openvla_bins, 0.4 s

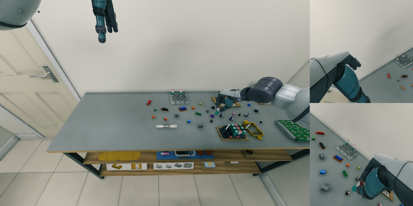R 402 28 683, 0 71 70, -18 -69 70, 3, tips 21 42 153, 24 75 154, 9 55 79. L -168 -258 399, 0 72 70, 2 70 -72, 119, tips 21 14 152, 30 -130 154, 6 -130 154. Base. Camera 647, 0 -72 -70

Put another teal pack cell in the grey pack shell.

166 158 95 127 147 146 0 128 128 128 128 128 128 128 128 128 128 128 128 128 128 128 255 128 128 128 128 128 128 128 128 128 128 128 128
